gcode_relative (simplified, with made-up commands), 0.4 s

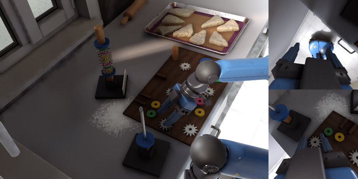R 602 -21 61, 61 27 -75, 40 -92 0, 48. L 488 257 82, 0 0 -100, 0 -100 0, 94. Base. Camera 550 561 818, 17 -67 -72, -98 -14 -10

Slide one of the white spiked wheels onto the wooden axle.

T1 G91 G1 X-0.3 Y-2.2 Z-8.5
